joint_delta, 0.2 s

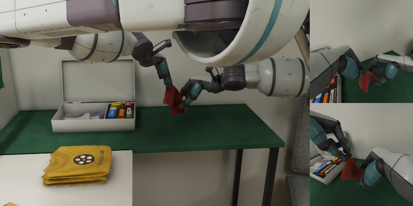R joints 46 53 -57 121 7 -46 104, 647 -101 97, 28 60 -75, 95 -28 13, 17, tips 21 32 154, 23 84 155, 9 54 93. L joints 100 41 -101 110 51 -32 67, 666 -54 177, -8 -41 -91, -88 46 -13, 0, tips 21 -48 154, 25 -66 155, 9 -54 84. Torso joints 516. Base. Camera -345 500 519, 84 -41 -35, -44 -90 -1

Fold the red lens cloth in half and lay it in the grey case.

R496500501498496504501499t501500499i500501501m500500500 Lt500493498i501507498m500500500 B500500500
